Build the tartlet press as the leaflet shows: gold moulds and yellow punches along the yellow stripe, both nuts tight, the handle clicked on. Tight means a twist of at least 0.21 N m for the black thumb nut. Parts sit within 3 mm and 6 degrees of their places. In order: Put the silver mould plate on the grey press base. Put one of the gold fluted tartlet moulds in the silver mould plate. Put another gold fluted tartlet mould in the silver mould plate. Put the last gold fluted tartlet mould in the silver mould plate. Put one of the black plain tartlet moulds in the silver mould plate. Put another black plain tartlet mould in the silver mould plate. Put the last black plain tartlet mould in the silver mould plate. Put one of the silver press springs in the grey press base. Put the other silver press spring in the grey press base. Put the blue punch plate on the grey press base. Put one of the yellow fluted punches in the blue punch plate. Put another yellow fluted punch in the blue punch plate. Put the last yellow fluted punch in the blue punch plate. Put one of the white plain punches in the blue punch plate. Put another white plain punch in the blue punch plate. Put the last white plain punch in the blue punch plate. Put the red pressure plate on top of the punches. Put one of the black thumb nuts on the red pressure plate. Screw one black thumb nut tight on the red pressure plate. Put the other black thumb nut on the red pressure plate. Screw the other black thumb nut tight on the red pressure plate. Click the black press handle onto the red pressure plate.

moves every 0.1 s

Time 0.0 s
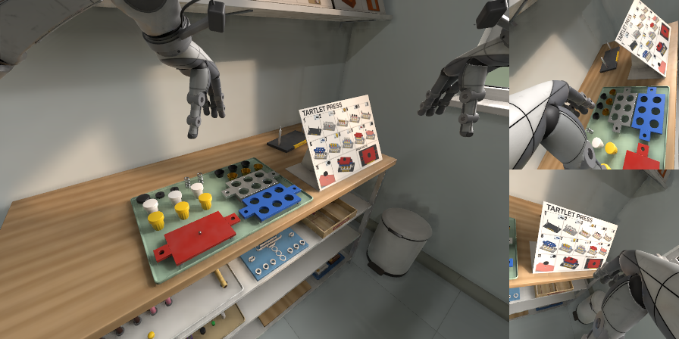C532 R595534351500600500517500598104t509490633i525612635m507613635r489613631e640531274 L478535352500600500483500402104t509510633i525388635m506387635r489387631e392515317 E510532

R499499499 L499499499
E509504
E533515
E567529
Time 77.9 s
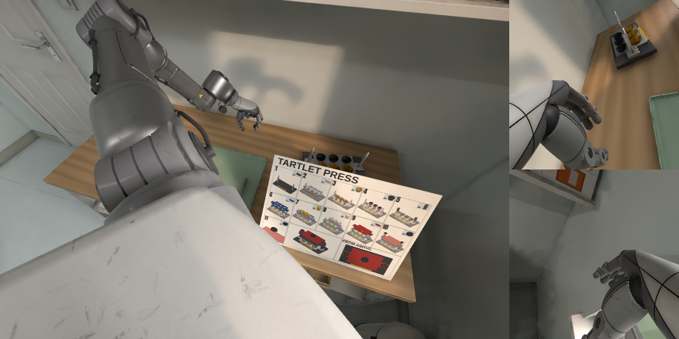C553 R656526245500600500585500553104t509490633i525612635m507613635r489613631e629523159 L493652421500600500403500476036t514476634i526423636m507423635r489457572e429542368 E558553

L461502491501484500500e484483489
L466502491501487500500e488483490
L472502490501489501500e492486493
L475502490500490501500e494489494
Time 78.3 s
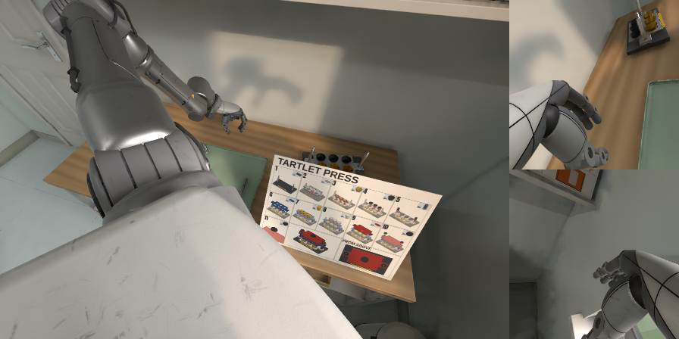C553 R656526245500600500585500553104t509490633i525612635m507613635r489613631e629523159 L478653418501600500410501456036t514476634i526423636m507423635r489457572e423535364 E558553

L474501488500490501500
L465501487500486501500
L457501485500482501500
L451502486500480501500
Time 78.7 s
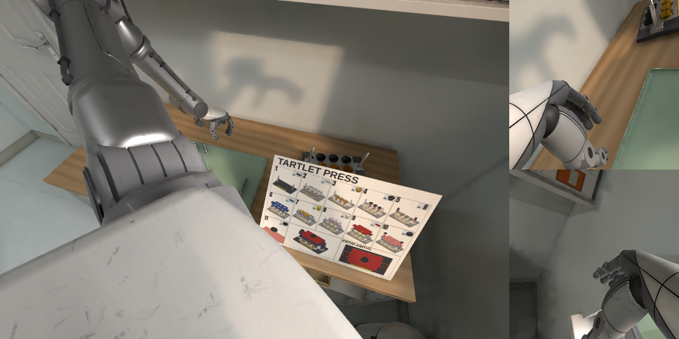C553 R656526245500600500585500553104t509490633i525612635m507613635r489613631e629523159 L464655412501600500421501439036t514476634i526423636m507423635r489457572e424527363 E558553

L451503486500481501500
L459508488500484501500
L470511491500489501500
L484508495500494501500
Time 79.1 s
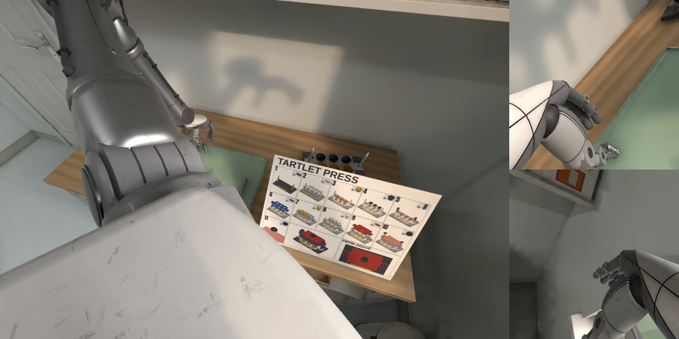C553 R656526245500600500585500553104t509490633i525612635m507613635r489613631e629523159 L448658408500600500437500423036t514476634i526423636m507423635r489457572e424526363 E558553

hold
hold
hold
hold
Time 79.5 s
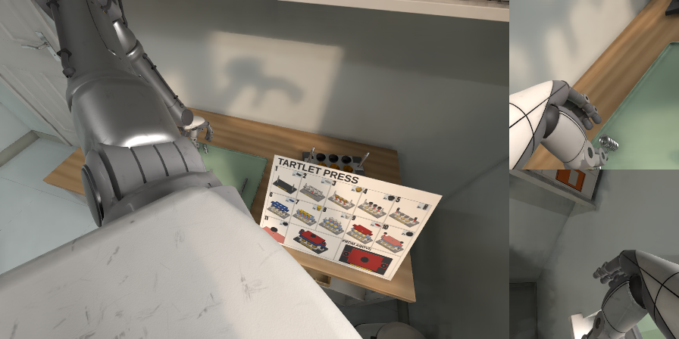C553 R656526245500600500585500553104t509490633i525612635m507613635r489613631e629523159 L446659407499600500438499421036t514476634i526423636m507423635r489457572e424526362 E558553

L499499499
L499504500
L500510500500500499500t500499500i500502500m500501500
L500515499t501496500i500506500m500505500
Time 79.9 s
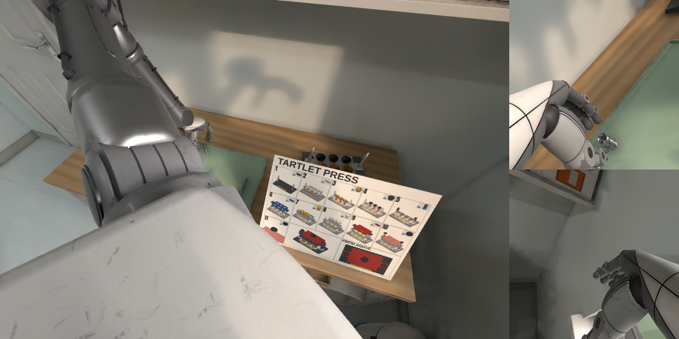C553 R656526245500600500585500553104t509490633i525612635m507613635r489613631e629523159 L446662408500600500438500421036t514476634i526424636m507423635r489457572e423529362 E558553

L500517499t501492500i500509500m500508500
L500511499t502490500i500510500m500510500
L499503499t502490501i500506500m500510500
Lt501492501i500506500m500505500
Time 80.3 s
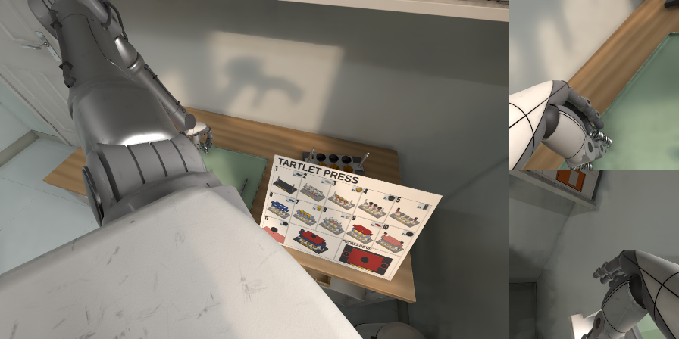C553 R656526245500600500585500553104t509490633i525612635m507613635r489613631e629523159 L447667408500600500438500421017t516467634i526434636m507433635r489457572e420534362 E558553

Lt500498500m500504500
R498500498 L500496498t500498498i499503499m500502499r500500499
R489500499 L499487499t501493497i499503498m500504498r500500497
R478500499e497494496 L499474499t501492497m500502498
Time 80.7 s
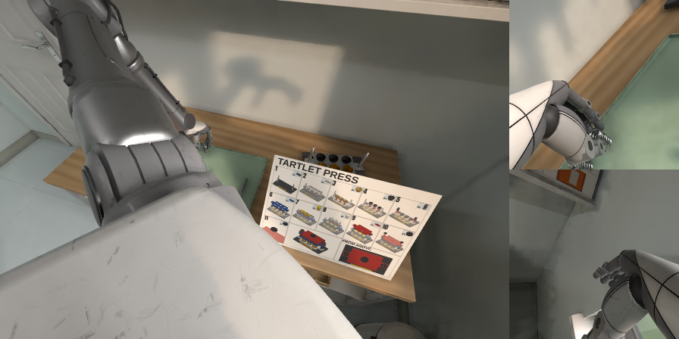C553 R654526245500600500585500553104t509490633i525612635m507613635r489613631e629523159 L447665408500600500438500421012t516465634i525437635m507437635r489456571e421532362 E558553

R468501498e495490493 L499461499t500492498r500500497
R462502498e495489494 L500453498t500493498m500503499r500500497
R464502498e496490496 L500449498t500492498i499504499r500500497
R472501499e495488496 L500450499t500491497i499505498m500505498r500500497
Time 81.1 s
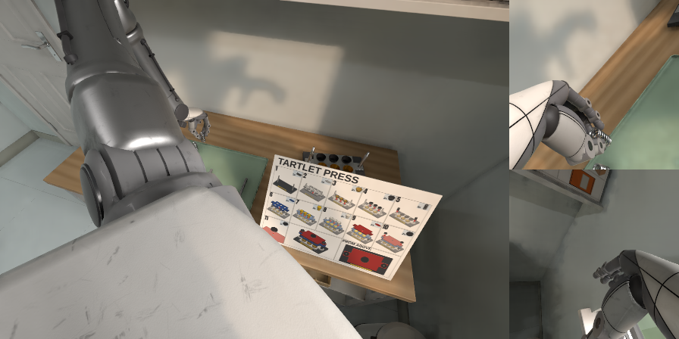C553 R640527245501600500585499553104t509490633i525612635m507613635r489613631e627519156 L447647408500600500438500421011t516463634i526436635m507436635r489456567e432514362 E558553

R484500499 L500457499t500491497r500500497
L499468499t500490498i499506499m500505498r500499497
L499482499t500490497r500499497e513487497
Lt500492498i499505499
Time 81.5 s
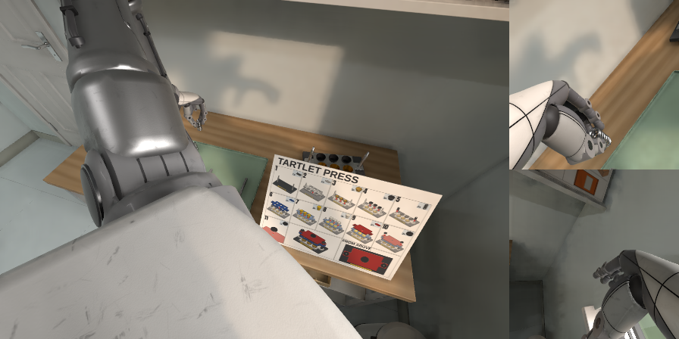C553 R636527245500600500585500553104t509490633i525612635m507613635r489613631e626517155 L446633408500600500438500421010t516463634i526436635m507437635r489456563e441502360 E558553

L500498499t500494498i499504499m500504499r500499498
Lt500494498
L499499499t500493498r499498499
Lt500493498
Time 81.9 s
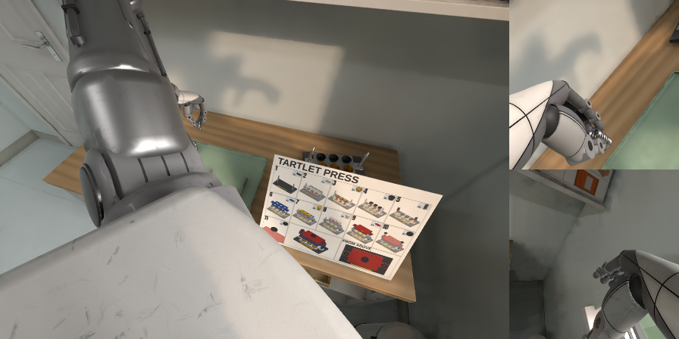C553 R636527245500600500585500553104t509490633i525612635m507613635r489613631e626516155 L447633408500600500438500421011t516464634i525437636m507437635r489454561e442502360 E558553

R500500497
R500499496
hold
Lt500493498
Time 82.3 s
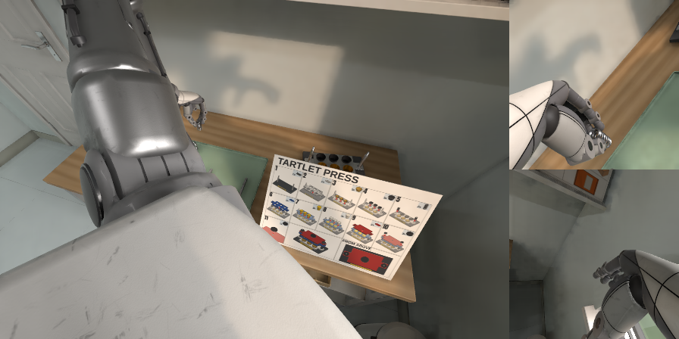C553 R636527245500600500585500553104t509490633i525612635m507613635r489613631e626516155 L447633408500600500438500421011t516464634i525437636m507437635r488453560e441502360 E558553

Lt500493498
Lt500493498
R499498498 L500498499t500493498
R499492498e500492501 L500492499t500493498e499493501
R499484498e500484500 L499483498t500493498e499485501
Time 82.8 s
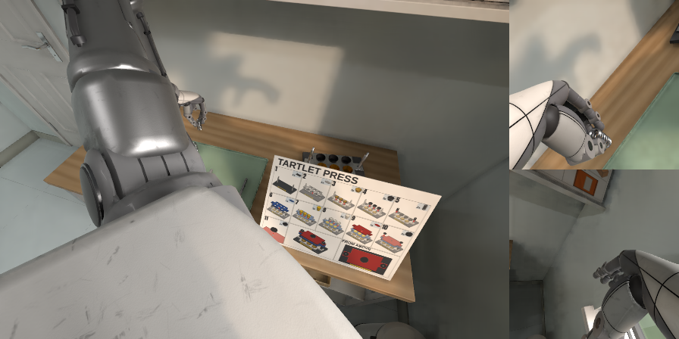C553 R636527245500600500585500553104t509490633i525612635m507613635r489613631e626517155 L447633408500600500438500421011t516464634i525437636m507437635r488453560e441503360 E558553

R499477498e500478501 L499476498t500493498i500503499e501478500
R499474497e501478503 L499473498t500493498e503476499
R500473498e501478503 L500473499t500493498e503475499
R500477498e501479502 L500476499t500493498e500478500
